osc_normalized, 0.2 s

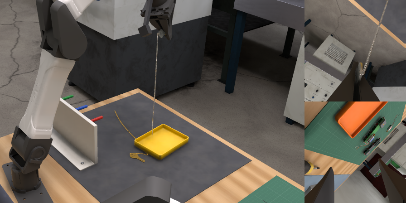R 302 -341 110, 68 37 -63, 6 83 55, 75. L 473 341 303, 58 6 -81, -48 83 -28, 1. Camera -124 -512 697, 48 73 -50, 85 -52 6

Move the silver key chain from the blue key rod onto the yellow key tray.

[0.000, 0.000, 0.000, 0.000, 0.000, 0.000, -1.00, 0.097, -0.102, 0.008, -0.048, -0.061, 0.014, 1.00]
